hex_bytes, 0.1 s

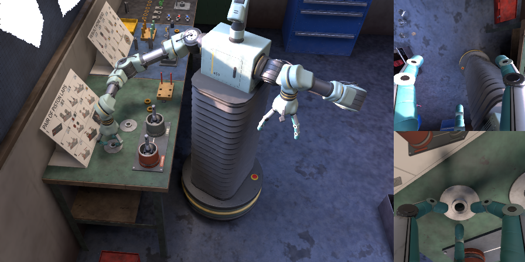R -398 1357 1170, 0 100 0, 90 0 43, 46, tips 0 -31 133, 27 15 133, -27 16 133. L 346 1005 970, 0 100 0, -98 0 -21, 142, tips 0 82 147, 71 -41 147, -71 -41 147. Base. Camera 1390, 1 73 68, 100 -2 0

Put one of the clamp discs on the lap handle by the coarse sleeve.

802803864800800800ACC800800800800800800800800800800800800800800800000800800800800800800800800800800800800
